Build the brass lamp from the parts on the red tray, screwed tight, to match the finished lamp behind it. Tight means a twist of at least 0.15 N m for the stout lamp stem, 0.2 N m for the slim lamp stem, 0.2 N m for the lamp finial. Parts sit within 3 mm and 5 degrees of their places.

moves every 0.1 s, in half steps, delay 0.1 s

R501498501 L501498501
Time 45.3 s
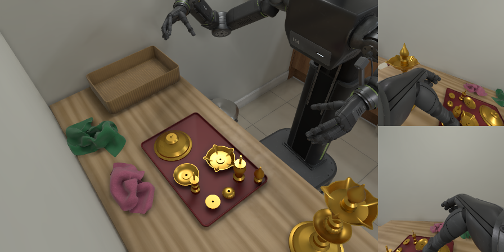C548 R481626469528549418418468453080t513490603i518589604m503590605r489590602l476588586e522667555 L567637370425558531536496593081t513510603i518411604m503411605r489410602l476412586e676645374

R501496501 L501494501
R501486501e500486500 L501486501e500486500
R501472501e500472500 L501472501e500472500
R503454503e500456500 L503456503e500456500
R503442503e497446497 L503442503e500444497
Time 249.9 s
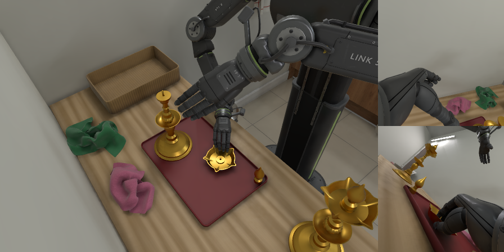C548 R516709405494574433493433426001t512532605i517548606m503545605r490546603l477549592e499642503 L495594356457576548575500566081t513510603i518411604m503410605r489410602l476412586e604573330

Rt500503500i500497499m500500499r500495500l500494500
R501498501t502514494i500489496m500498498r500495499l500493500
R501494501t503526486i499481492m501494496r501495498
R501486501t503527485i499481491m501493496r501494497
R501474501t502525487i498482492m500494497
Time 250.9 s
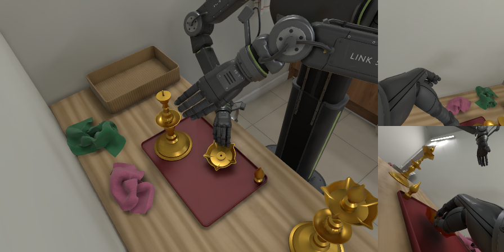C548 R516700405494575434493433426000t515535604i519547606m504542605r490541602l477541592e497639507 L495594356457576548575500566081t513510603i518411604m503410605r489410602l476412586e604573330

Rt501533479i497475487m500493496r501495497
hold
hold
Rr501496498
hold
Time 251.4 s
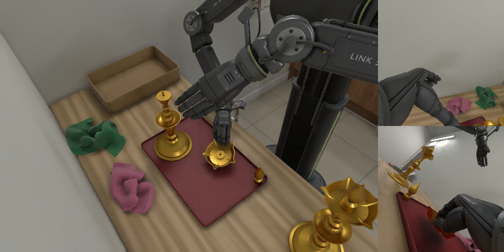C548 R516700405494574434493433426000t515536604i517547606m503541604r490540602l478539591e496638507 L495594356457576548575500566081t513510603i518411604m503410605r489410602l476412586e604573330

R501500501
Rt500532480
hold
hold
R497468503497502503500
R493438504496504504500t499532480i498474486l501499500
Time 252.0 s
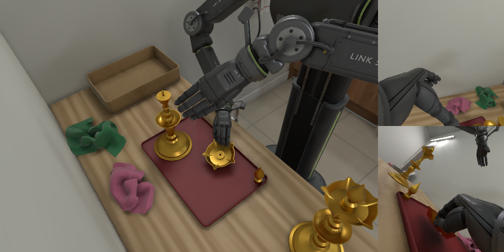C548 R516700405494574433493433426000t515536604i517547606m503541604r490540602l477539591e496638507 L495594356457576548575500566081t513510603i518411604m503410605r489410602l476412586e604573330

R484404504494506505500e479460531
R476386501494504505500e474450530
R468374498494504505500e469440529
R461370496493502507500e469438529
R455370493493502507500t498532480m501494497l502499499e471436525
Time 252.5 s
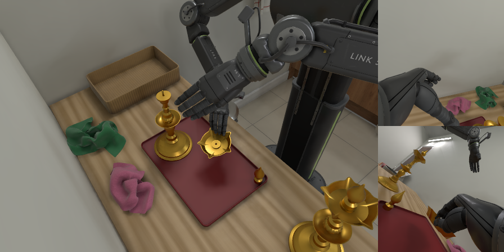C548 R510677405489572432493431428000t515536604i518547606m503541604r490540602l478539592e491628514 L495594356457576548575500566081t513510603i518411604m503410605r489410602l476412586e604573330

R451370491493502507500e474436522
R446374493491506505500e477436519
R444376496490508507500
R438380501491512508500
R433384511491518508500t497531480
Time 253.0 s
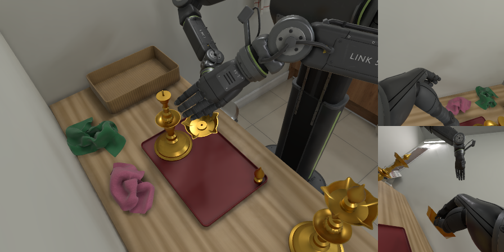C548 R499653403484568429493427432000t515536604i518547606m504541605r490540602l478539591e486614519 L495594356457576548575500566081t513510603i518411604m503410605r489410602l476412586e604573330

R427394528493526510500
R422408546491532511500
R425434566491536511500e518454554
R431460579491536511500e527464557
R450490575493532510500
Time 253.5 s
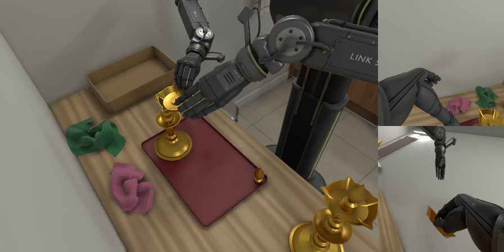C548 R482634411465563431485423437000t515536604i518547606m504541605r490540602l478539591e489604529 L495594356457576548575500566081t513510603i518411604m503410605r489410602l476412586e604573330

R466512563494526508500
R483516538t496532480m500495497l500500499
R495512518
hold
hold
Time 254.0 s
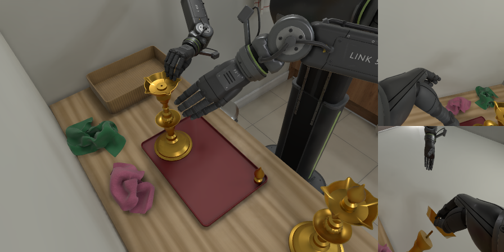C548 R476635421454560435480421442000t514536604i518547606m504542605r490540602l478539591e492603534 L495594356457576548575500566081t513510603i518411604m503410605r489410602l476412586e604573330

hold
Rt496531480l501500500
hold
hold
hold
hold
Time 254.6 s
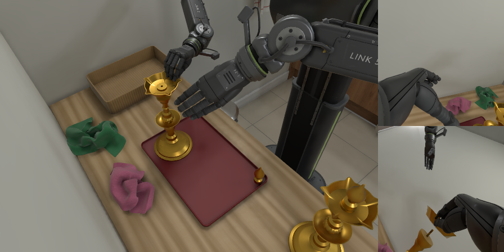C548 R476636421453560435480421442000t514536604i518547606m504542605r490541602l478540591e492603534 L495594356457576548575500566081t513510603i518411604m503410605r489410602l476412586e604573330

R503500503497500500500
R500504506496500498500
R500510506
R501514504t495531481m500495498r501495497l501500500
R501518501
R503518500
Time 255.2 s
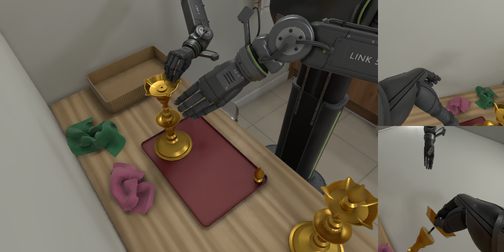C548 R475638422454559434479420443000t514536604i518547606m503542605r490541602l478541591e492604534 L495594356457576548575500566081t513510603i518411604m503410605r489410602l476412586e604573330

hold
hold
hold
hold
R503512503499500499500l499500500
R503524503497500497500
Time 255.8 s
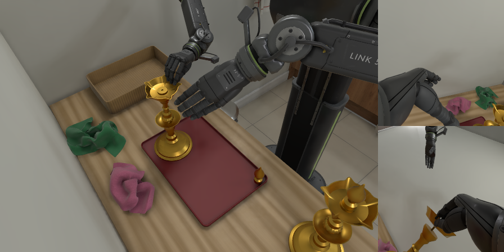C548 R475640422454559434479420444000t513536604i518546606m503542605r490541602l478541591e492605534 L495594356457576548575500566081t513510603i518411604m503410605r489410602l476412586e604573330

R503522503
R503512500499500499500
hold
Rt495531481l501499500
hold
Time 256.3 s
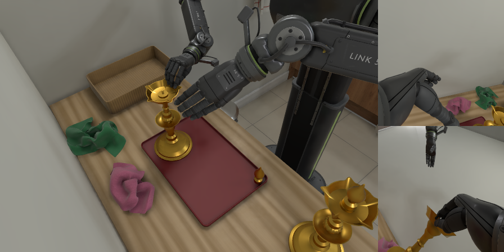C548 R475643422455559433477420444000t513536604i518546606m503542605r490541602l477541591e492606533 L495594356457576548575500566081t513510603i518411604m503410605r489410602l476412586e604573330

hold
Rt497517492i499486494m500497498r500497499
Rt501500500i500499500m500499500r500500501l499500500
Rt500499500i500501500m500501500r500501500l499502500
R501498501500500500500t499499500i500501500m500502500r500502500l500501499
Rt499499499i500501499m500503499r500504500l500503500
Rt499498500i500502500m500503500r500503499l500504500
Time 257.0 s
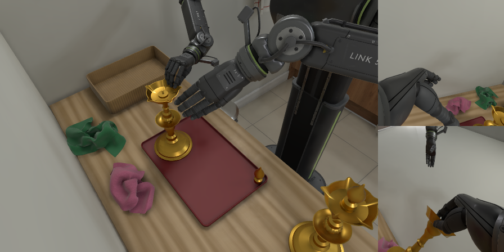C548 R475643422455559433477420444000t514533604i518549607m503544605r489543603l478542591e492606533 L495594356457576548575500566081t513510603i518411604m503410605r489410602l476412586e604573330

Rt499491500i499507499m500509500r501506499l499511501
Rt498488500i499508498m500510500r500510500
Rt499492500i500504499r500508500
Rt499497500r500505500l500506500
Rt500501500r500502500
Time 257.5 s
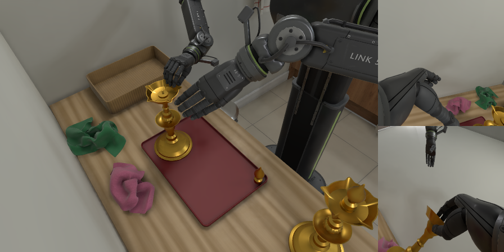C548 R475643422455559433477420444020t513523604i517556605m503554605r490554602l477553592e492606533 L495594356457576548575500566081t513510603i518411604m503410605r489410602l476412586e604573330

R503498500i500499500
R508492506
R515482519
R522472529
R529466539
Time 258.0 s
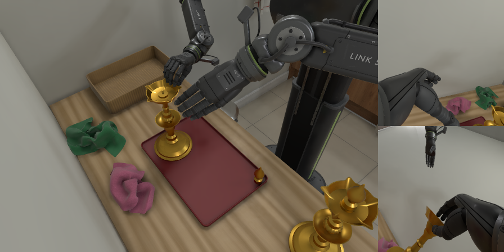C548 R476642423455560433477420444018t513524604i518555605m503555605r490555602l477557592e493604536 L495594356457576548575500566081t513510603i518411604m503410605r489410602l476412586e604573330

R526468533
R518478522
hold
hold
hold
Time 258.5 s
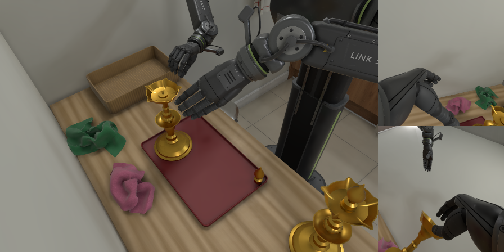C548 R480637429455560433477420444018t513524604i518555605m503555605r490555602l477557592e496601540 L495594356457576548575500566081t513510603i518411604m503410605r489410602l476412586e604573330

hold
Rt500497500i500502500m500502500r500503500l500503500
Rt500492500i500508500m500508500r500509500l500508500
Rt500486500i500513500m500513500r500513500l500512500
Rt500483500i500517500m500516500r500512500l500514500
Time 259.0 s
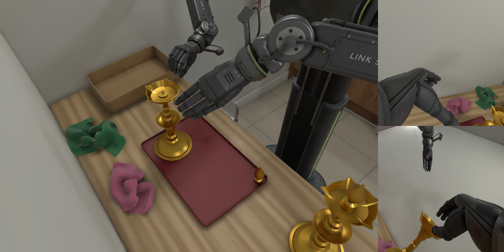C548 R480637429455559433477420444033t513517604i518562605m503562605r490563602l477565592e496601540 L495594356457576548575500566081t513510603i518411604m503410605r489410602l476412586e604573330

Rt500482500i500517500m500518500r500517500l500514498
Rt500483500i500518500m500518500r500518500l500513496
Rt500484499i500515499m500516500r500516500l500511495
Ri500509498l500508497
Rr500506499
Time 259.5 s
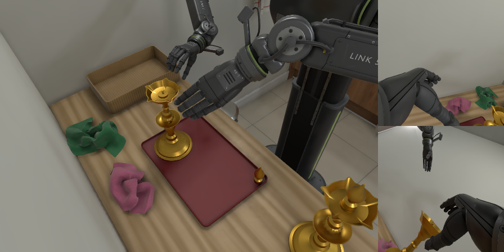C548 R480637428455559433477420444080t512491604i518588605m503588605r490587603l477585587e496601540 L495594356457576548575500566081t513510603i518411604m503410605r489410602l476412586e604573330

hold
Rl500502499
R503500500500498500500t500506501i500499500m500497500r500497500l500499501
R507500493501490499500t500511501i500494500m500491500r500491500l500494503
R515502478503480497500t500513501i500491500m500488500r500487500l500491504
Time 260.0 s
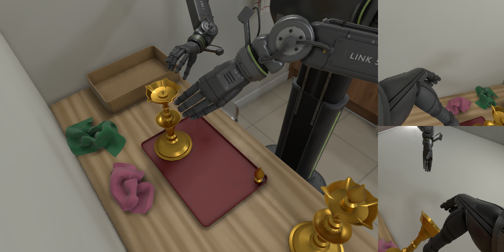C548 R480637428456560433478420444076t513496604i517583606m503585605r490586602l477585588e496601540 L495594356457576548575500566081t513510603i518411604m503410605r489410602l476412586e604573330

R531510451509468495500t500512500m500488500r500488500l500492504
R549520424512462492500t500504500i500492499m500490500r500494500l500492502
R564530404516462491500t500505500i500497500m500495500r500494500e450532424
R571536397520464489500i500496500m500497500
R578542396523468489500t500506500i500499500m501500500
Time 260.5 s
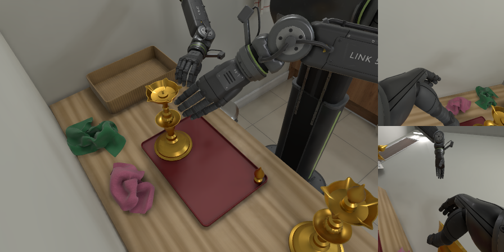C548 R490642413477568430488427433052t513507605i517572606m503572605r490572602l477573591e489606529 L495594356457576548575500567081t513510603i518411604m503410605r489410602l476412586e604573330

R582546401526470489500t501512499i500496500m500498500
R586552408530472491500t500501500i500499500m500499500e449502367
R590556412533476491500t500496500
R592562416537480493500
R591566422541482494500
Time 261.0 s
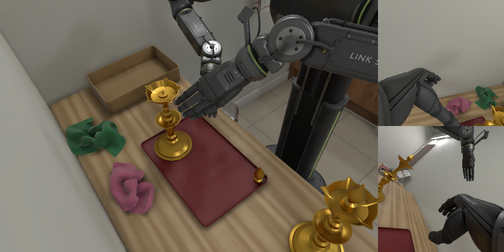C548 R508654393495582443498443418049t513509605i517570606m503571605r490571602l477573591e479608501 L495594356457576548575500567081t513510603i518411604m503410605r489410602l476412586e604573330

R594568428543484496500t500499500e491472327
R595570432542488498500
R597574436544490500500
R594578439545492501500
R589582443547492503500
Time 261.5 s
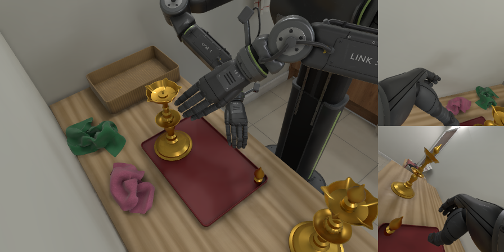C548 R528671379500596471505471404050t513508605i517570606m503571605r490571602l477573591e481604466 L495594356457576548575500566081t513510603i518411604m503410605r489410602l476412586e604573330

R582584447545492504500e566510363
R566582459541492503500e562530400
R546574473534494501500e553546436
R527550488521496499500e534536466
Re516522488
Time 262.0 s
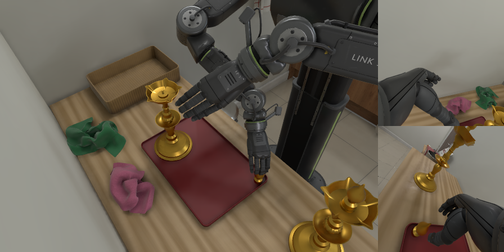C548 R540687371500600499510499401050t513508605i517570606m503571605r490571602l477573591e493609446 L495594356457576548575500566081t513510603i518411604m503410605r489410602l476412586e604573330

R504508502
hold
hold
hold
hold
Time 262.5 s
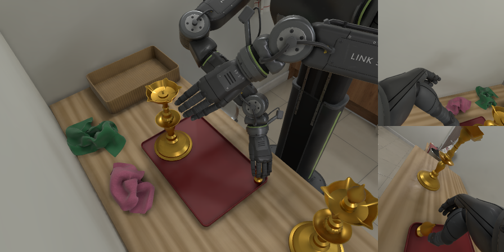C548 R541688371500600500511500401050t513508605i517570606m503571605r490571602l477573591e493610445 L495594356457576548575500566081t513510603i518411604m503410605r489410602l476412586e604573330

hold
R500500506
hold
hold
hold
R500522503t500502500i500498500m500497500r500498500l500497500
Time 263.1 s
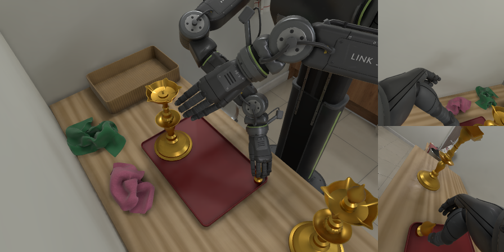C548 R541689372500600500510500401050t513508605i517570606m503571605r490571602l477573591e493611446 L495594356457576548575500566081t513510603i518411604m503410605r489410602l476412586e604573330

R500546503t500506500i500497500m500498500
R500560503t500502500i500499500m500498500r500498500
R501560504t500507500i500497500m500498500e518556510
R500548506t500499500i500500499m500499500e515546510
R500536506e512536510
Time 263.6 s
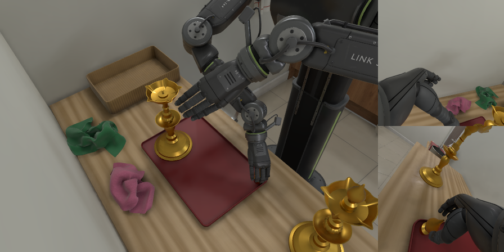C548 R541699372500600500511500401041t513514605i517567605m503568605r490569602l477570591e496619447 L495594356457576548575500566081t513510603i518411604m503410605r489410602l476412586e604573330

R500520503i500501500e508520506
hold
hold
hold
hold
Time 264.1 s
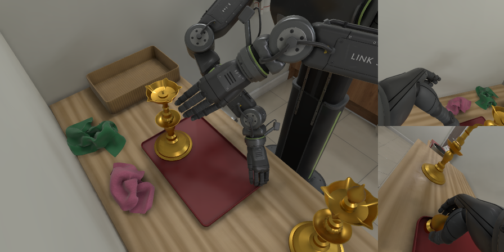C548 R540702372500600500511500401044t513511605i517568605m503568605r490569602l477570591e497622448 L495594356457576548575500566081t513510603i518411604m503410605r489410602l476412586e604573330

Rt500505500i500495500m500495500r500495500l500493500
hold
Rt500505500i500495500m500495500r500495500l500494500
Rt500504500i500495500m500495500r500495500l500494500
Rt500504500i500495500m500495500r500495500l500494500
Rt500499500i500495500m500495500r500495500l500495500
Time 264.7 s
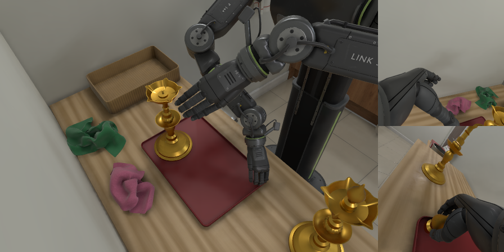C548 R540702372500600500510500401032t513516605i517561605m503561605r490562602l477561591e497622448 L495594356457576548575500566081t513510603i518411604m503410605r489410602l476412586e604573330

Rt500499500i500495500m500495500r500495500l500495500
Ri500495500m500495500r500495500l500495500
Ri500499500m500495500r500495500
Rt500505499i500498499m500499499r500494500l500497500
Rt501513498i500495499m500499499
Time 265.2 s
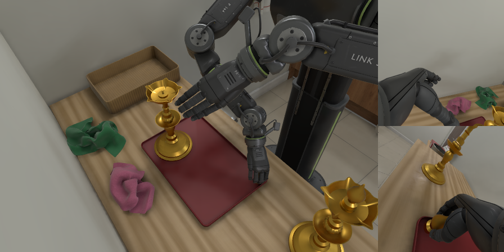C548 R540702371500600500511500401027t513515605i517556605m503555606r490553602l477553591e497622448 L495594356457576548575500566081t513510603i518411604m503410605r489410602l476412586e604573330

Rt501518496i500491498m500497498
Rm500496498
R500496503i500489497m500493498r500498500l500498500
R500490503
R500480503i499489497
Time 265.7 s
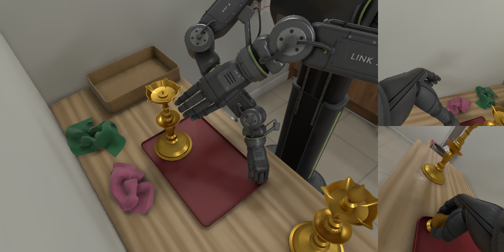C548 R540702372500600500510500401024t513518604i518556606m503555605r490550602l477551591e497622448 L495594356457576548575500566081t513510603i518411604m503410605r489410602l476412586e604573330

R500466503t501516496
R500450503
R503446503t501518495i499488496
R503462503
hold
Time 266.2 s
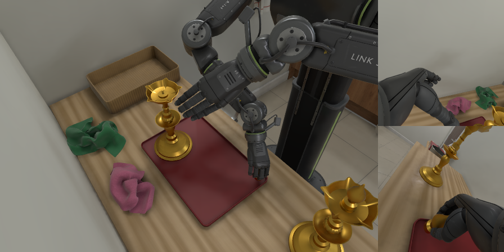C548 R540694372500600499510499401024t513518604i517556606m503555606r490549602l477550591e495617448 L495594356457576548575500566081t513510603i518411604m503410605r489410602l476412586e604573330

hold
hold
hold
R490472510500494500500
R475444518500490500500
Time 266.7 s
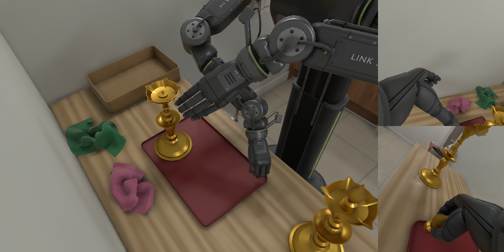C548 R540693372500600500511500401024t513518604i517556605m503555606r490549602l477550591e494616448 L495594356457576548575500566081t513510603i518411604m503410605r489410602l476412586e604573330

R455418531500490500500e454420527
R439406541500490500500e446402542
R426400550500492500500e445392558
R422396554500492500500e451390565
R423394556500494500500e461384570 Le497504500
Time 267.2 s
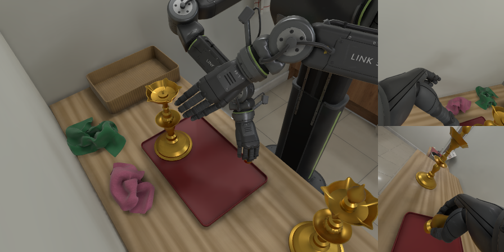C548 R528674380500600499518499402024t513518604i517556605m503555606r490549602l477550591e483598458 L495594356457576548575500566081t513510603i518411604m503410605r489410602l476412586e604573330

R423394556500494500500
R423394556501492501500
R423392553501492501500
R425390552500490500500e499394581
R423390553500488500500e500424591
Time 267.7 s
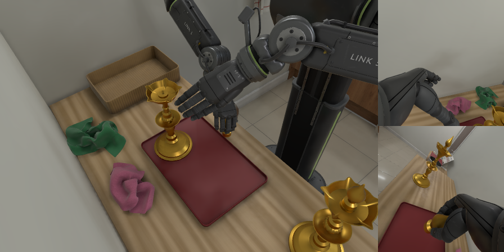C548 R511653390499600499523499403024t513518604i517556605m503555606r490549602l477550591e479574474 L495594356457576548575500566081t513510603i518411604m503410605r489410602l476412586e604573330

R422392551500484500500e497460599
R421396553500480500500
R416402554501474499500
R409408555501470499500
R398422558500464500500
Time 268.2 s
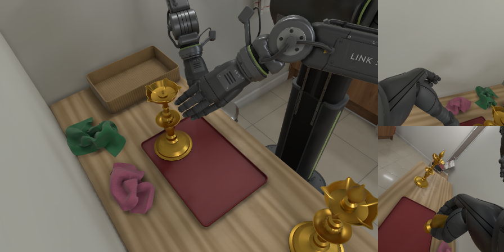C548 R494632401499600499537500407024t513518604i517556605m503555606r490549602l477550591e478571494 L495594356457576548575500566081t513510603i518411604m503410605r489410602l476412586e604573330

R391440559499462499500t500518496m501493497e499528545
R388464559499460499500
R392486555499462499500
R410508544500468500500
R431522535500474500500
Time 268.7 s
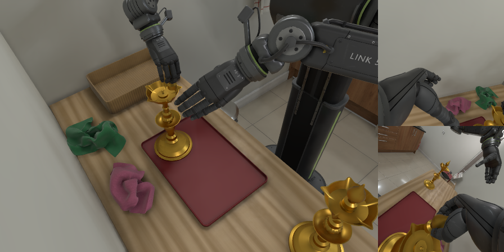C548 R471626412500600498560499420024t511518605i517555605m503555605r490549602l477550591e478577500 L495594356457576548575500566081t513510603i518411604m503410605r489410602l476412586e604573330

R460522521
hold
L504498502
hold
hold
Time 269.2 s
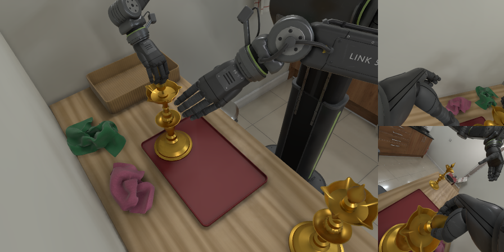C548 R466629414500600498566499425024t511518605i517555605m503555605r490549602l477550591e477580499 L495594356457576548575500566081t513510603i518411604m503410605r489410602l476412586e604573330

Rt502519495i500489497
hold
hold
R503496500
R504496499
hold
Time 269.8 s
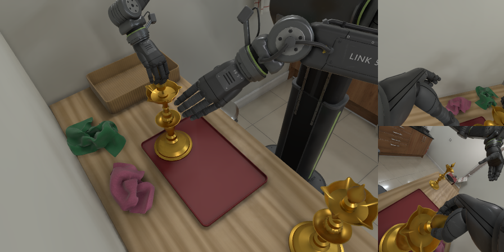C548 R466629414500600498566499424024t512518604i518555605m503555605r490549602l477550591e477580499 L495594356457576548575500566081t513510603i518411604m503410605r489410602l476412586e604573330

hold
Rt503518495
hold
hold
R503500503
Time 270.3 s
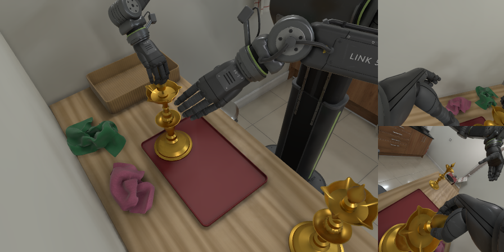C548 R466629414500600498566499424024t513518604i518555606m503555605r490549602l477550591e477580499 L495594356457576548575500566081t513510603i518411604m503410605r489410602l476412586e604573330

R504504504501498499500
R504510504
R504516502501500499500
R503518500
R503518500
